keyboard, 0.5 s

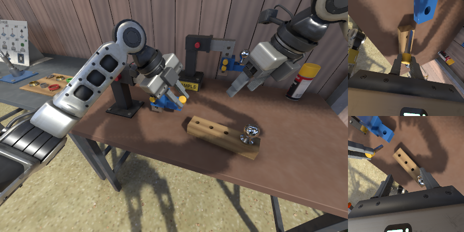R 182 186 329, -25 91 33, 87 6 49, 72. L 23 237 355, 57 82 12, 56 -49 67, 23. Base. Camera 418, 0 65 76, 100 0 0

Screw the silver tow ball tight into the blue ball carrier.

R> d27 f31 s8 k9 e3 l5 L> a14 r4 s3 i16 e8 j8 x22
